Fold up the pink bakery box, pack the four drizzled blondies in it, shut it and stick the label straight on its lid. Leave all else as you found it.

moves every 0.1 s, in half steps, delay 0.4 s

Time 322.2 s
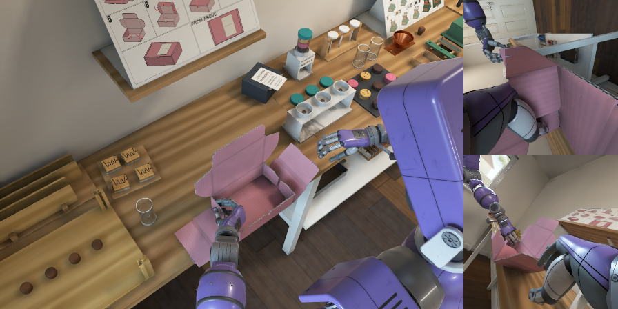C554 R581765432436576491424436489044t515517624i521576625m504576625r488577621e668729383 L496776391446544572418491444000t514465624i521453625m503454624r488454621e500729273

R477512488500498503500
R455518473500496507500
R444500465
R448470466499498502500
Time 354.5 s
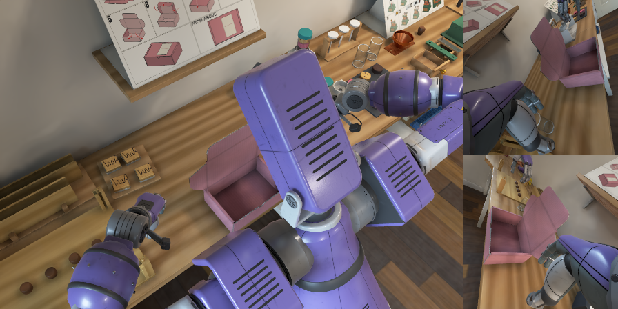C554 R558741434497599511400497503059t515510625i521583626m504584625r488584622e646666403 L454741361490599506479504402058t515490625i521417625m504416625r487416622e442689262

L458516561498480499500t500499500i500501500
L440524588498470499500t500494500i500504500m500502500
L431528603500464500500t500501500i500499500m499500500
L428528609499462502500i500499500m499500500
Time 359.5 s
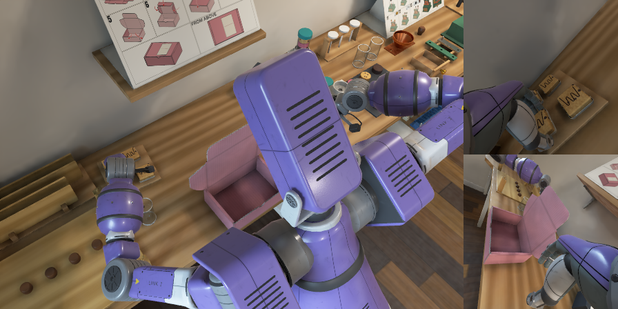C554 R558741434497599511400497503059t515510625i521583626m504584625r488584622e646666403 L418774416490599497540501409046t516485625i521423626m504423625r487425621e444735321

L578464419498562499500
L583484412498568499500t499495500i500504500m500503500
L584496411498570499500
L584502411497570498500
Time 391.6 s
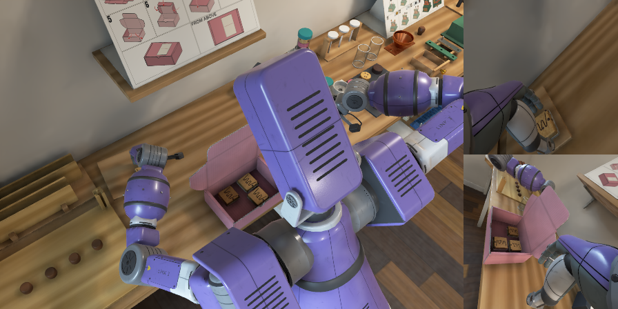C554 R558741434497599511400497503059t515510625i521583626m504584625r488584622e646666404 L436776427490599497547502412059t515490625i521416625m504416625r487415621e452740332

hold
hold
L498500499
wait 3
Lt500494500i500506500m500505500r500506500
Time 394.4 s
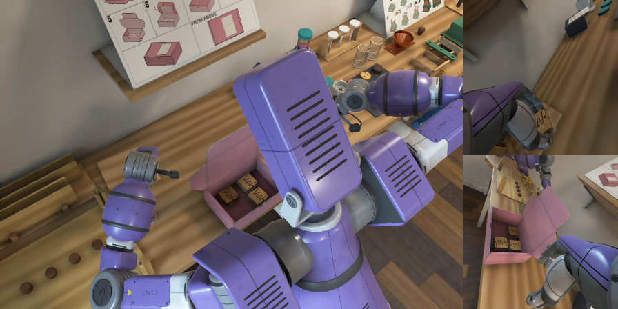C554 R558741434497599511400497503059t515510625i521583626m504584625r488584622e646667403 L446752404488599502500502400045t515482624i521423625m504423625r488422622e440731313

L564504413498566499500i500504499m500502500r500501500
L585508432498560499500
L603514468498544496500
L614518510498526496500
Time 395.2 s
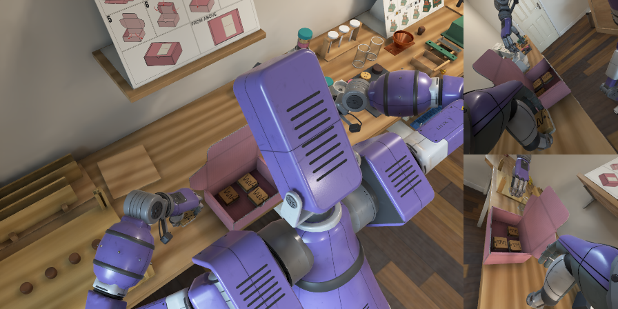C554 R558741434497599511400497503059t515510625i521583626m504584625r488584622e646667403 L476754373494599509423501436044t515482624i521424625m504423625r488423622e438723285

L596516549
L575512537
L547508524
L520504510
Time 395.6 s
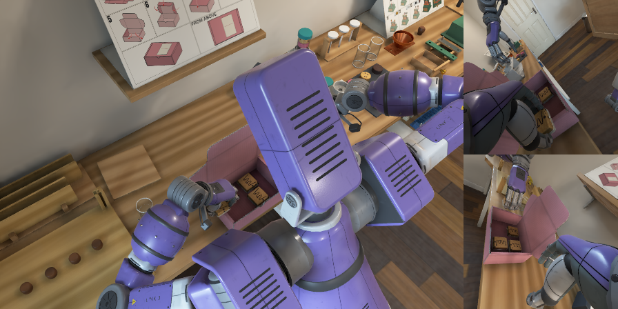C554 R558741434497599511400497503059t515510625i521583626m504584625r488584622e646666403 L500759384495599509421501439043t515482624i521424625m504423625r488423622e444737306

hold
hold
hold
L498524503
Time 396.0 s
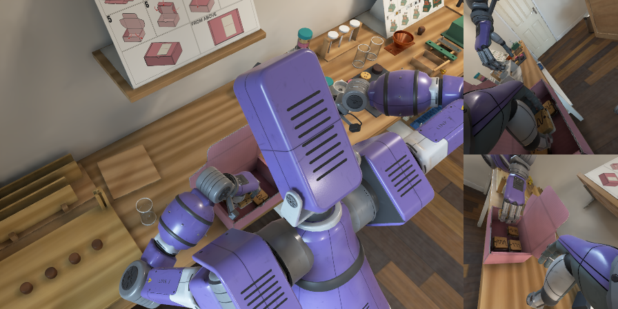C554 R558741434497599511400497503059t515510625i521583626m504584625r488584622e646666403 L514761391495599509421502439043t515482624i521424625m504424625r488423622e452745322

L495550506
L494558505
L496548502
L499542502
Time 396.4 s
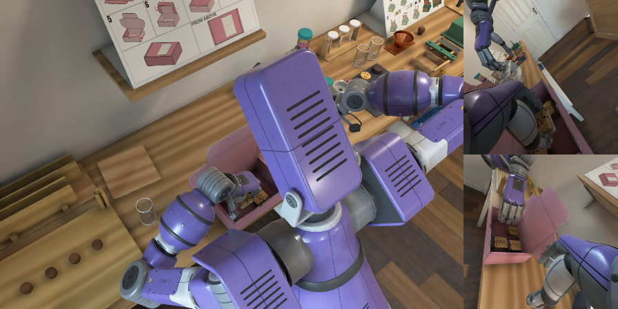C554 R558741434497599511400497503059t515510625i521583626m504584625r488584622e646666403 L514761391495599510421502439043t515482624i521424625m504424625r488423622e453745322

L500540500
L500530500
L500522500
L500516500
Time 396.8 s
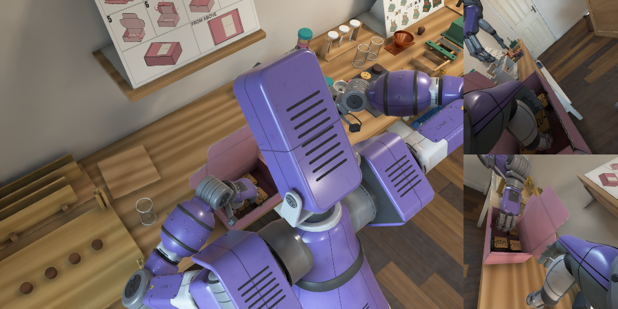C554 R558741434497599511400497503059t515510625i521583626m504584625r488584622e646667403 L513773392495599509421502439043t515482624i521424625m504424625r488423622e454748318

L500514500
L500508500
hold
hold
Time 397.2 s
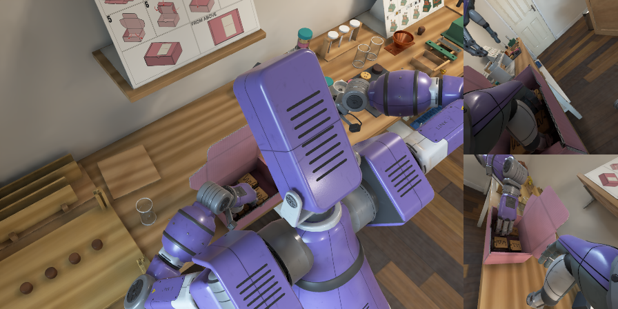C554 R558741434497599511400497503059t515510625i521583626m504584625r488584622e646667403 L513779392495599510421502439043t515482624i521424625m504424625r488423622e456749315

hold
R496500499 Lt500497500i500502500
R492502497 Lt500501500i500501500m500501500
R492502497499500502500 Li500499500m500499500r500499500
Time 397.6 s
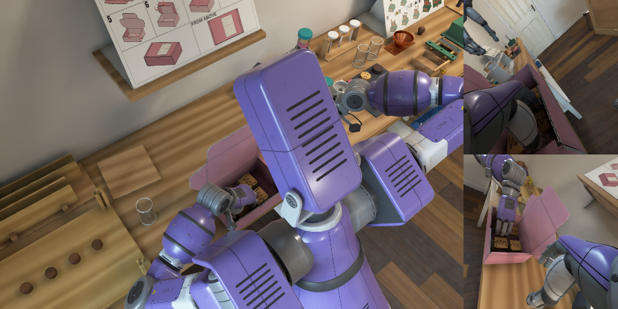C554 R558741434497599511400497503059t515510625i521583626m504584625r488584622e646666403 L513780392495599510421502439043t515482624i521424625m504424625r488423622e456750314

Lt500502500i500498500m500498500r500498500
L500500500t500502500i500497500m500497500r500497500
Lt500503500i500497500m500496500r500496500
Li500497500
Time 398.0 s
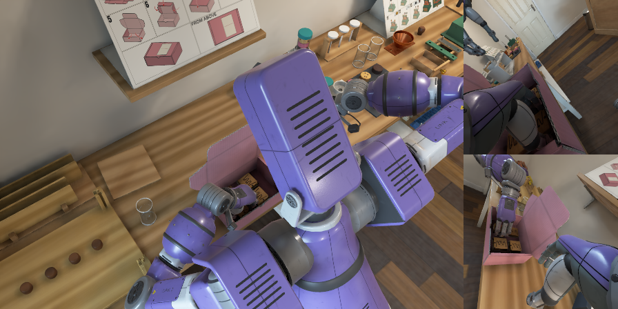C554 R557741434497599511400497503059t515510625i521583626m504584625r488584622e646667404 L513780392495599510421502439044t515483624i521424625m504424625r488423622e456750314

L500496500
L500472500r500499500
L500446500t500501500r500499500
L502426497i500499500m500499500
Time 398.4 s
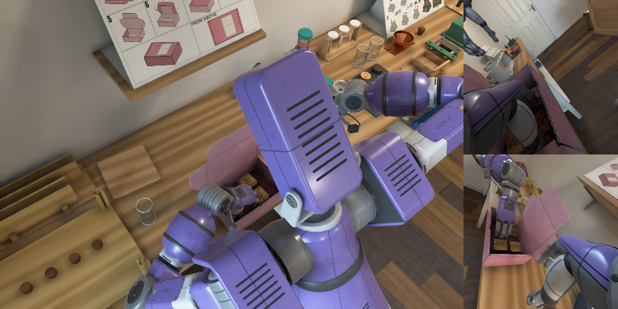C554 R556741434497599510400496503059t515510625i521583626m504584625r488584622e646667404 L513780392495599510421502439049t515486624i521421625m504421625r488420622e456750314

L502418491
L484410478500492500500
L458412465500482500500
L419434460500474500500
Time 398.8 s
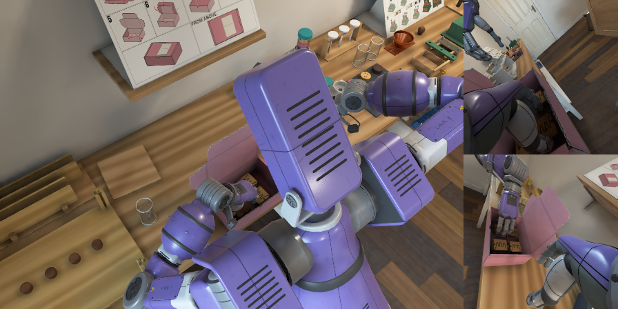C554 R556741434497599510400496503059t515510625i521583626m504584625r488584622e646667404 L513773392495599510421502439053t515487624i521419625m504419625r487418622e455749316

L390462463501466498500
L373476462501462498500
L372478459500464500500
L375474452500464500500
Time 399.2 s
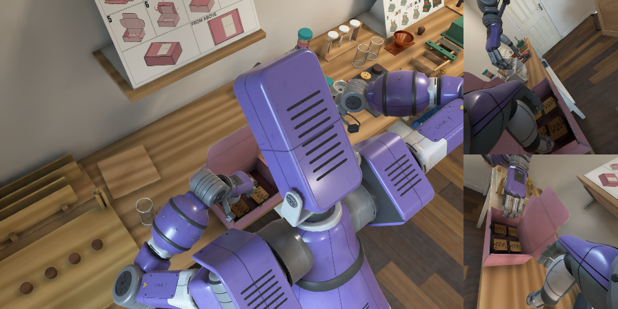C554 R557741434497599510400496503059t515510625i521583626m504584625r488584622e646667404 L507754387494599510427503432054t515487624i521419625m504418625r487418622e449743319

L382472444500462500500
L396474438500464500500
L408476436500466500500
L426478445500472500500
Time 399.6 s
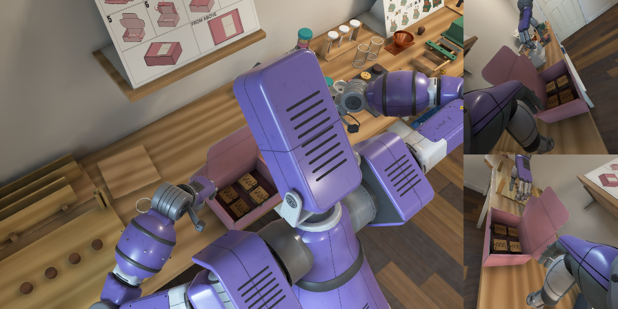C554 R556741434497599510400496503059t515510625i521583626m504584625r488584622e646667404 L480749378493599509447504415054t515487624i521419625m504418625r487418622e440731296

L442482460499478502500
L466490479499486502500
L488496493e508444496
Le502482497
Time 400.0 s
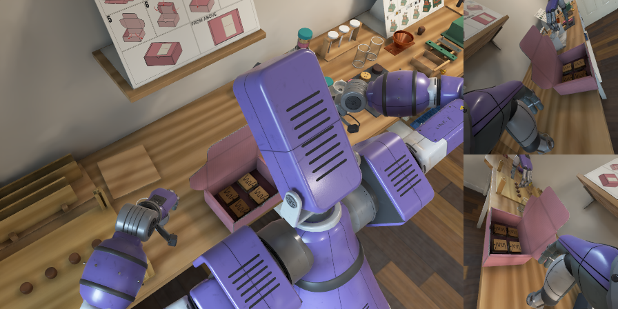C554 R556741433497599510400496503059t515510625i521583626m504584625r488584622e646667404 L459743365491599507471505405054t515487624i521419625m504418625r487418622e440708269

hold
hold
hold
hold
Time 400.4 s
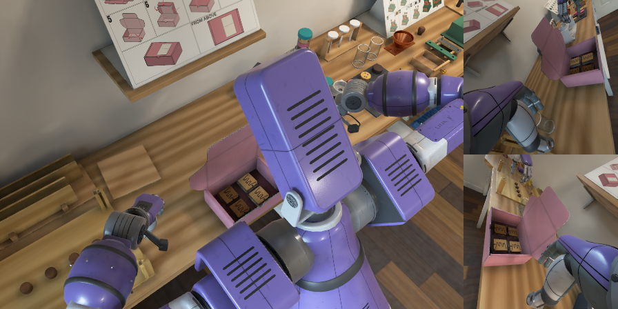C554 R557741434497599510400496503059t515510625i521583626m504584625r488584622e646667404 L453741361490599506479504402054t515488624i521419625m504418625r487418622e443681262

R500496500 L500496500
R500480500502500501500e505490496 L500480500502500501500e501496496
R500460500e511480496 L500460500e502498491
R502446501502500501500e512474497 L498446499502500501500e503504490
R500444500502500501500e512474497 L498444499502500501500e503524492
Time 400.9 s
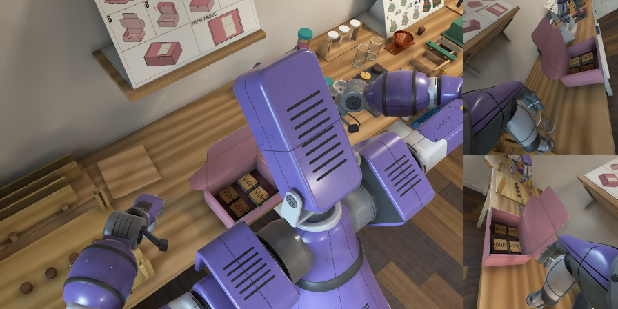C554 R556741434497599510400496503059t515510625i521583626m504584625r488584622e646667404 L453741361490599506479504402054t515488624i521419625m504418625r487418622e443680262

R500450500e511480499 L498450499e505538496
R501464498e508490503 L500466500e506540502
R500476500498500499500e507500508 L500476500498500499500e508532509
R500490500497500498500e504510511 L500490500497500498500e510524510
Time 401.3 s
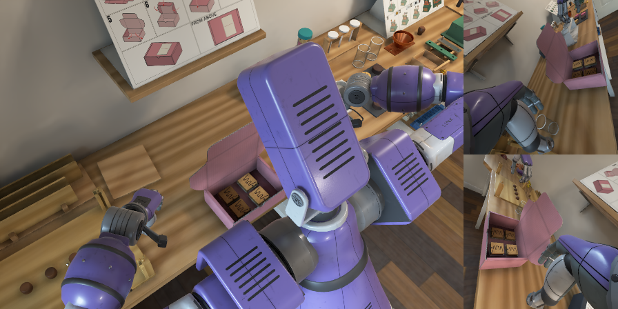C554 R556733434496599512400495503059t515510625i521583626m504584625r488584622e648664403 L453733361489599508479505402054t515488624i521419625m504418625r487418622e443680261

R500506500e500512510 L500508500495500496500e505516506
Re498502503
hold
R500494500 L501494498
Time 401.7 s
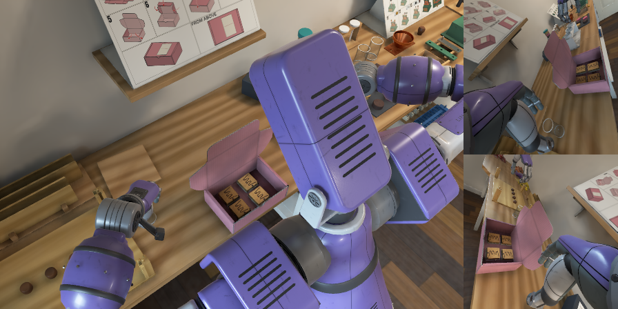C554 R556725433495599512400495503059t515510625i521583626m504584625r488584622e650661404 L453725361489599508478506403054t515488624i521419625m504418625r487418622e444687261

hold
B497498500
B487492500
B474484500
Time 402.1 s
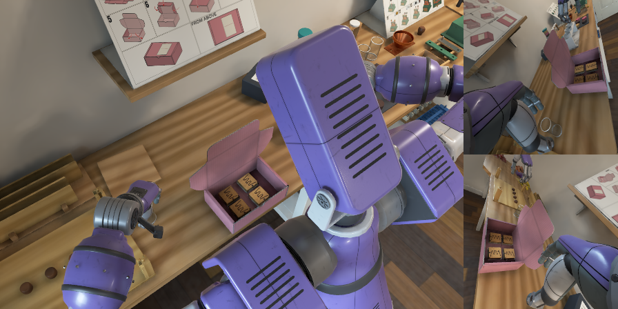C554 R557726433497599510400496503059t515510625i521583626m504584625r488584622e650662405 L453725361491599506479504402054t515488624i521419625m504418625r487418622e445689262

R509496495500502500500 B462477500
R511496496 B454473500
B450470500
B454472500
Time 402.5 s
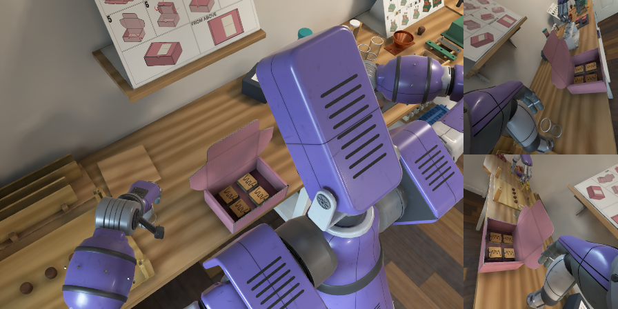C554 R558725433497599511400497503059t515510625i521583626m504584625r488584622e652662404 L454726361491599506479504402054t515488624i521419625m504418625r487418622e447689261

B459476500
B470483500
B484491500
hold
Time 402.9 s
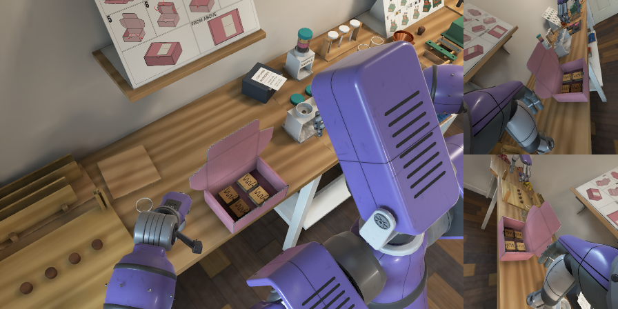C554 R579725425497599511400496504059t515510625i521583626m504584625r488584622e672662396 L476725352491599506479504402054t515488624i521419625m504418625r487418622e467689253

hold
hold
hold
hold
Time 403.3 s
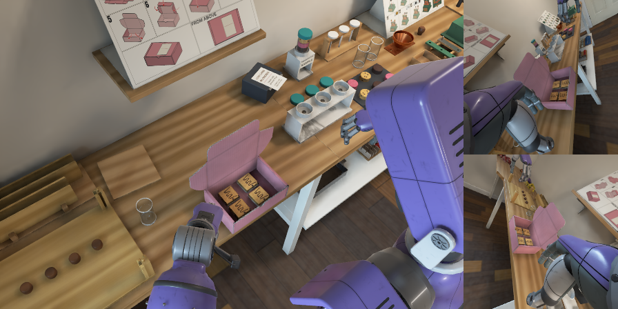C554 R595725419496599511400496504059t515510625i521583626m504584625r488584622e687662390 L491724346490599506479504402054t515488624i521419625m504418625r487418622e482688247

hold
hold
hold
hold
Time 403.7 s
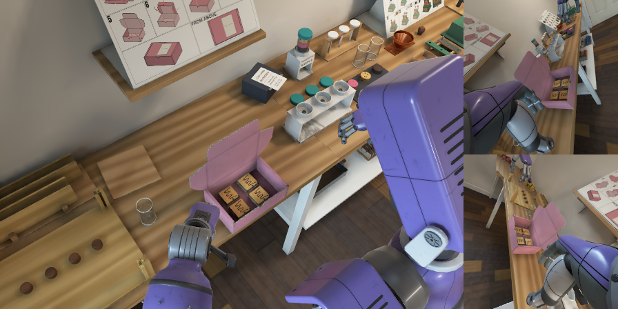C554 R593725419497599511400497504059t515510625i521583626m504584625r488584622e686662391 L489725347491599506479504402054t515488624i521419625m504418625r487418622e481688247

hold
R471494495500512503500t500504500i500495500m500494500r500494500 L506520522497512500500t500495500i500505500m500504500r500505500
R438486492499524504500t500510500i500489500m500489500r500489500 L510540546493526499500
R411480492499534507500t500511500i500488500m500488500r500488500 L512552560493534499500m500504500
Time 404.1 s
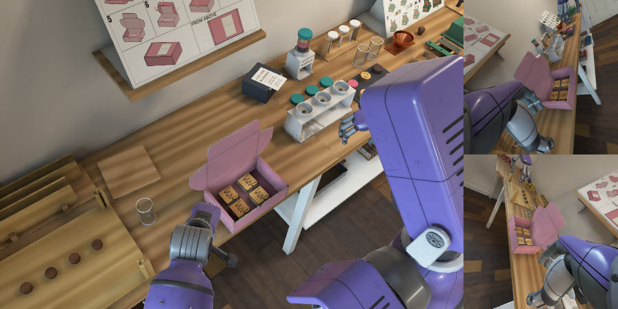C554 R593725419497599510400497504059t515510625i521583626m504584625r488584622e686662390 L489725347491599506479504402054t515488624i521419625m504418625r487418622e481688247

R396474491500540510500t500510500i500494500m500495500r500495500 L514552564492536501500t500497500m500501500
R387470489501546511500t500503500i500496500m500496500r500496500e372652571 L517556563492536501500t500499500m500501500
R385468489501548511500m500499500 L517554563492536501500t500498500i500502500
R383468485501546511500t500505499i500495499m500496499 L514556564493538499500t500501500i499500500
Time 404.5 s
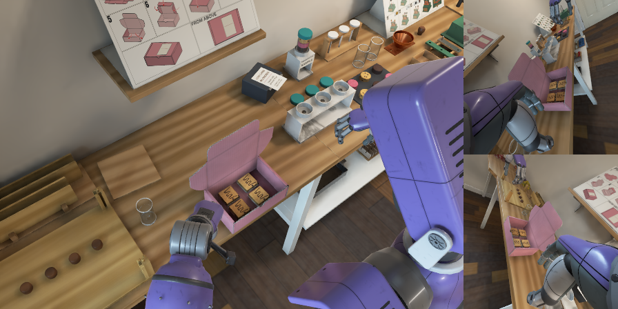C554 R587724418496599511401495512050t515514625i521579626m504578625r488579622e684669394 L491729351491600505470502405048t515484624i521422625m504421625r487421622e481698255

R383470485501544511500t500502500i500499500m500499500 L515556565493538499500
R385470485501544511500i500501500 L517556563490536500500i500499500
R390472486501544511500t500499500i500502500 L516552561492534501500
R386476488500542510500 L514546554494532501500
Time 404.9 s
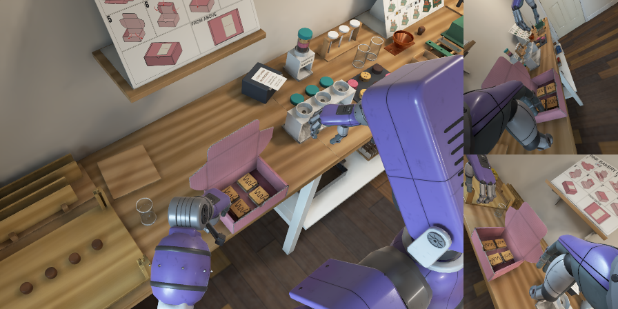C554 R564718416493599512410488542035t515521625i521571626m504571625r488572622e660699408 L494741364492600500446496416044t515482624i521424625m504423625r487423622e481711274

R386486493501538508500 L511538541494526501500
R389502503502526504500 L506522525497514500500
R399518513500512503500
R421524517502504501500e454492485
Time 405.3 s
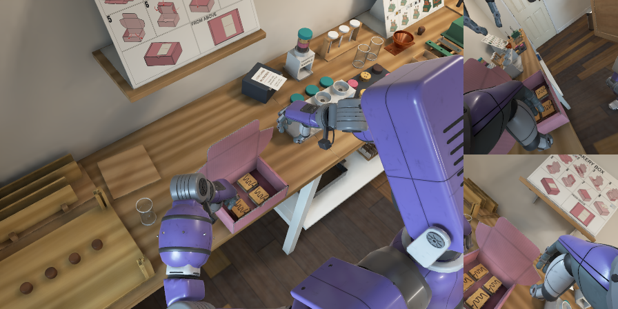C554 R539711413489598515431481569032t515524625i521570625m504570625r488571622e622707413 L498753378492600496425491435045t515483624i521424625m504423625r487423622e485716295

R441522518502500501500
R470514512
hold
hold
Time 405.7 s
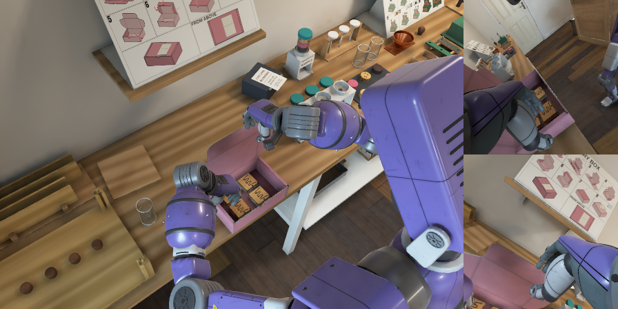C554 R516710414489598517447479582032t515523624i521570625m504570625r488571622e597705408 L499758384491599494417490445045t515483624i521424625m504423625r487423622e487716304

hold
R498512503t500503500i500498500m500497500r500497500 L500514500t500498500i500502500m500502500r500503500
R496522505t500505500i500496500m500495500r500495500 L500528500t500495500i500504500m500504500r500505500
R497528508498500499500t500505500i500496500m500495500r500495500 L500534500i500504500r500505500
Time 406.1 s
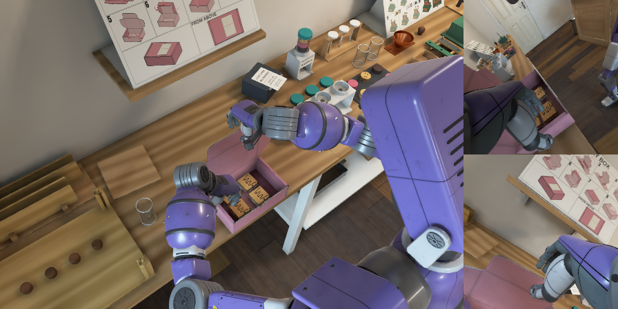C554 R508713416488598518447479582032t515523624i521570625m504570625r488571622e593704407 L499758384491599494418490444045t515483624i521424625m504423625r487423622e487716304

R497524508t500504500i500495500m500495500r500495500 L500530500i500504500m500504500r500505500
R496524505498500499500t500504500i500495500m500495500r500495500 L500530500t500497500i500504500m500504500r500505500
R496526505t500504500i500495500m500495500r500495500 L500532500t500497500i500504500m500504500r500505500
R496528505t500504500i500495500m500495500r500495500 L500532500t500497500i500504500m500504500r500505500
